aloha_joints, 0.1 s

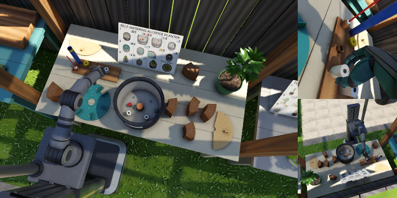R joints 2 64 -2 71 55 33 -110, 616 39 52, 11 -15 -98, 51 86 -7, 39, tips 12 13 104, 18 65 105, 3 66 105. Torso joints 579. Base. Camera 128 -434 1395, 27 7 -96, 23 -97 0
[0.041, 1.119, -0.032, 1.243, 0.966, 0.569, -1.926, 0.48, 0.012, 0.013, 0.104, 0.018, 0.065, 0.105, 0.003, 0.066, 0.105, 0.579, 0.000, 0.000, 0.000]

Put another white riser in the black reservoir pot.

[0.038, 1.131, -0.039, 1.238, 0.983, 0.567, -1.941, 0.37, 0.012, 0.018, 0.104, 0.018, 0.060, 0.105, 0.003, 0.061, 0.105, 0.579, 0.000, 0.000, 0.000]
